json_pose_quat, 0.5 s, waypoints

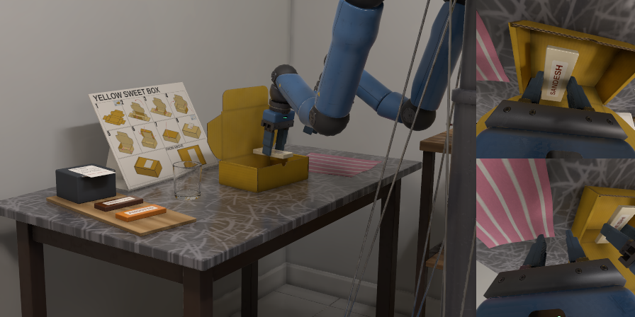R 539 -169 885, 26 18 -95, -31 94 10, 40. L 544 1 843, 17 1 -99, -4 100 1, 47. Base. Camera -893 1571 1271, 70 -69 -21, -70 -71 1
{"right": {"position": [0.539, -0.169, 0.885], "rotation": [0.144, -0.150, 0.976, 0.071], "gripper": 0.040}, "left": {"position": [0.544, 0.001, 0.843], "rotation": [0.086, -0.019, 0.996, 0.005], "gripper": 0.047}, "base": [0.000, 0.000, 0.000]}

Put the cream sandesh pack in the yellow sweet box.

{"right": {"position": [0.539, -0.168, 0.885]}, "left": {"position": [0.544, 0.000, 0.778], "rotation": [0.087, -0.016, 0.996, 0.003], "gripper": 0.044}}
